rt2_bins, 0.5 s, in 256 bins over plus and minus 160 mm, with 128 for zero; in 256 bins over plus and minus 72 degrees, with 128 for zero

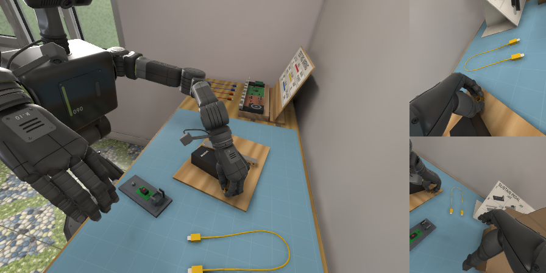R 476 -289 237, 0 0 -100, 100 0 0, 96, tips 15 -12 123, 21 106 124, 4 106 125, -13 107 122, -28 104 102. L 655 -28 28, 0 0 -100, -87 49 0, 8, tips 16 -36 124, 24 -59 125, 6 -59 126, -10 -40 62, -21 -39 56. Base. Camera 725 -391 495, -30 73 -61, 91 42 5

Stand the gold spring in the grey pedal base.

0 128 128 128 128 128 128 0 128 128 128 128 128 128 128 128 128 128 128 128 128 128 128 98 116 158 128 128 115 255 128 128 128 128 128 128 128 128 128 128 127 125 127 127 126 128 128 128
